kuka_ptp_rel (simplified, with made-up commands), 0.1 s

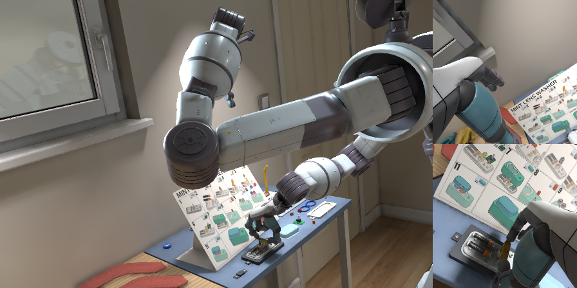R joints 57 14 -86 112 2 -99 86, 486 170 41, 7 -1 -100, 100 -1 7, 23, tips 24 28 133, 25 88 135, 9 55 79. L joints 86 61 -34 131 74 -109 55, 535 272 560, 0 0 -100, -100 0 0, 119, tips 22 14 152, 30 -130 154, 6 -130 154. Torso joints 533. Base. Camera -348 1169 740, 69 -69 -24, -72 -68 -14

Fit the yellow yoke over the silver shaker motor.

R: PTP_REL {A1 -0.15, A2 -0.02, A3 -0.08, A4 -0.36, A5 -0.17, A6 0.35, A7 0.04}
R: GRIP(8.5)
L: PTP_REL {A1 -0.02, A2 0.01, A3 0.00, A4 -0.06, A5 -0.02, A6 0.04, A7 -0.06}
